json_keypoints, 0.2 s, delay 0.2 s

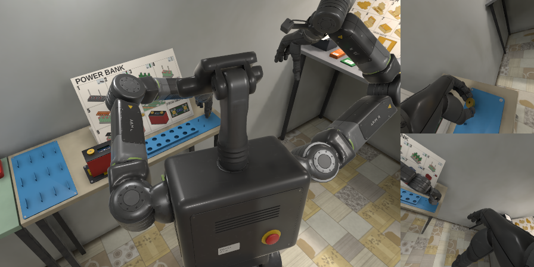R 360 -299 339, 0 0 -100, 100 0 0, 96, tips 15 -12 123, 21 106 124, 4 106 125, -13 107 122, -28 104 102. L 588 -105 28, 0 0 -100, -93 36 0, 19, tips 15 -28 124, 24 -62 126, 6 -62 125, -10 -40 65, -21 -39 59. Base. Camera -308 160 761, 71 -18 -67, -27 -96 -2
{"right": {"points": [360.6, -299.9, 458.5, 302.3, -299.5, 338.7, 418.3, -299.5, 338.4], "thumb": [14.9, -12.0, 123.1], "index": [21.1, 105.7, 124.2], "middle": [3.9, 106.3, 125.3], "ring": [-12.5, 106.7, 121.6], "little": [-28.1, 104.4, 102.2]}, "left": {"points": [588.0, -104.9, 148.4, 569.9, -97.5, 28.4, 605.9, -111.6, 28.4], "thumb": [15.1, -28.4, 124.5], "index": [23.9, -62.0, 125.6], "middle": [6.3, -62.1, 125.4], "ring": [-9.7, -40.1, 65.1], "little": [-21.4, -38.9, 59.3]}, "base": [0.0, 0.0, 0.000]}

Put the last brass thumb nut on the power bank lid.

{"right": {"points": [359.9, -299.8, 458.9, 301.7, -299.4, 339.0, 417.7, -299.4, 338.8]}, "left": {"points": [567.7, -52.7, 196.4, 556.1, -50.4, 76.5, 578.9, -54.0, 76.4], "thumb": [15.4, -36.9, 122.1], "index": [22.9, -59.0, 124.6], "middle": [6.4, -57.1, 123.3], "ring": [-9.7, -40.1, 60.9], "little": [-21.0, -39.4, 55.1]}}
